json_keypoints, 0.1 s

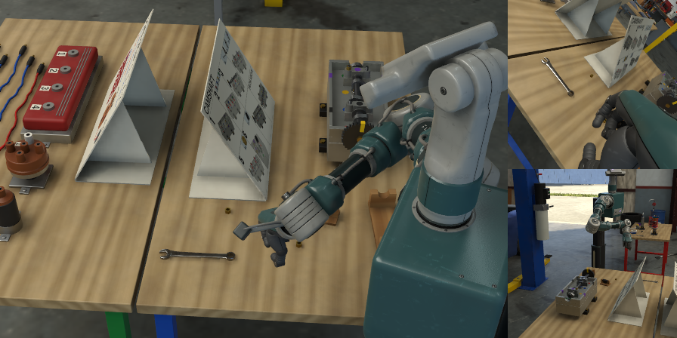R 378 -227 186, 0 0 -100, 66 -75 0, 12, tips 17 28 107, 18 66 108, 6 44 74, -10 40 66, -22 39 59. Base. Camera -26 779 1308, 31 -70 -64, -92 -40 0
{"arm": {"points": [377.7, -226.6, 305.9, 367.1, -215.1, 185.9, 388.5, -239.2, 186.0], "thumb": [16.7, 27.7, 106.8], "index": [17.6, 66.0, 108.0], "middle": [6.3, 43.5, 73.8], "ring": [-10.0, 40.1, 66.0], "little": [-21.7, 38.9, 59.4]}, "base": [0.0, 0.0, 0.000]}

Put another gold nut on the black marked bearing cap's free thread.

{"arm": {"points": [377.5, -226.3, 305.9, 367.1, -214.8, 185.9, 388.4, -238.9, 186.0], "thumb": [16.2, 27.9, 106.7], "index": [17.6, 65.8, 108.0], "middle": [6.3, 43.6, 74.0], "ring": [-10.1, 40.1, 66.2], "little": [-21.0, 39.6, 58.6]}, "base": [48.3, 16.9, 0.000]}
